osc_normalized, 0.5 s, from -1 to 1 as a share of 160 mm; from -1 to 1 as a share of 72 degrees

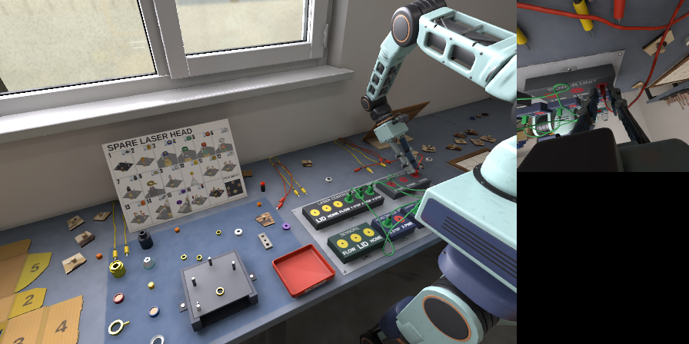R 362 -209 58, -72 -14 -68, 17 -99 2, 24. Base. Camera -118 592 587, 76 -32 -57, -41 -91 -4

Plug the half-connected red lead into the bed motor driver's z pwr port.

[0.226, 0.104, 0.264, 0.299, -0.003, 0.081, 0.65, 0.000, 0.000, 0.000]
